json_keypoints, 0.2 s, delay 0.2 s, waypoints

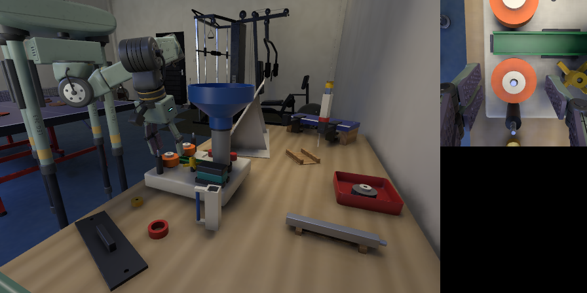R 683 65 104, -9 26 -96, 94 33 0, 68. Base. Camera 1183 -251 313, -65 68 -34, 73 69 0
{"arm": {"points": [694.2, 34.8, 219.8, 641.7, 50.7, 104.3, 724.9, 80.2, 104.2]}, "base": [0.0, 0.0, 0.000]}

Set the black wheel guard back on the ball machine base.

{"arm": {"points": [720.1, -0.6, 232.3, 671.5, 2.1, 115.7, 739.1, 43.1, 115.3]}, "base": [0.5, 0.3, 0.000]}
